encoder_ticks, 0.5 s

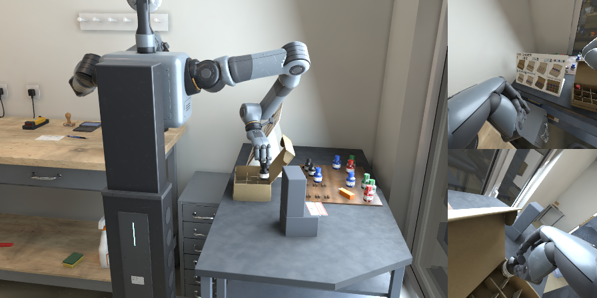R joints -21 107 -21 126 -95 90 10, 160 -411 147, -11 -8 -99, -92 -38 13, 8, tips 16 29 123, 25 61 124, 6 45 64, -14 43 57. L joints 52 47 -34 136 74 -86 54, 420 -17 396, -26 -19 -95, -78 62 9, 0, tips 24 -44 80, 23 -47 124, 6 -44 75, -13 -40 67. Torso joints 772. Base. Camera -1327 -502 723, 93 16 -33, 17 -99 0
1806,3261,1805,3482,965,3076,2156,8,16,29,123,25,61,124,6,45,64,-14,43,57,2640,2586,1661,3599,2889,1070,2667,0,24,-44,80,23,-47,124,6,-44,75,-13,-40,67,772,0,0,2048

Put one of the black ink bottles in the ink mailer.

1813,3175,1773,3432,900,3071,2119,0,19,38,121,24,52,121,6,45,64,-13,43,57,2640,2585,1661,3599,2889,1070,2667,0,23,-44,81,23,-48,124,6,-44,75,-13,-40,67,772,0,0,2048
